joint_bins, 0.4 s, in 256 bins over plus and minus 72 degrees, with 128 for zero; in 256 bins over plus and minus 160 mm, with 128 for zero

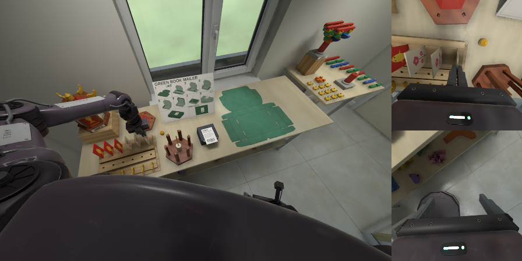R joints -60 5 10 133 -18 -52 17, 230 -259 139, 34 0 -94, 0 -100 0, 110. L joints 61 65 -92 83 -61 -8 -44, 434 410 130, 0 0 -100, 50 -87 0, 2. Torso joints 834. Base. Camera 120 17 822, 51 11 -85, 22 -98 0

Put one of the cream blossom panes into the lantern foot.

128 128 128 128 128 128 128 255 139 137 136 146 108 128 137 0 128 128 128 128
